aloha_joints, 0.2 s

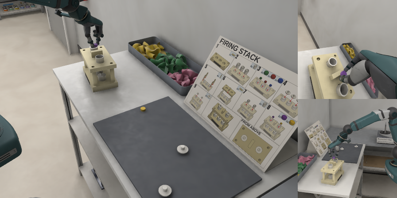R joints -3 9 105 29 0, 605 46 184, 1 0 -100, 100 6 1, 8, tips 15 29 125, 16 59 126, 7 45 65. Torso joints 490. Base. Camera -92 -845 688, 62 52 -59, 65 -76 0
[-0.057, 0.166, 1.824, 0.499, -0.002, 0.09, 0.015, 0.029, 0.125, 0.016, 0.059, 0.126, 0.007, 0.045, 0.065, 0.490, 0.000, 0.000, 0.000]

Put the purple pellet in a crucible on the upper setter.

[-0.125, 0.242, 1.741, 0.498, 0.000, 0.00, 0.016, 0.037, 0.123, 0.017, 0.051, 0.123, 0.007, 0.045, 0.064, 0.490, 0.000, 0.000, 0.000]
